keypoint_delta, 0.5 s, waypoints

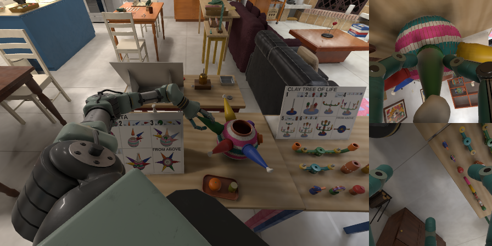R 536 258 195, 0 100 -1, 92 1 39, 110, tips 0 -63 147, 55 31 147, -54 31 147. L 116 570 532, 76 63 -16, 7 16 98, 41, tips 0 28 147, 25 -14 146, -26 -15 146. Base. Head 43 47. Camera 721, 0 73 68, 100 0 0

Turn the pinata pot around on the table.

R498499499496500499504500503t500499500i500500500m500500500 L443457521506515566476499419t500540500i535479501m465480501 B500500500
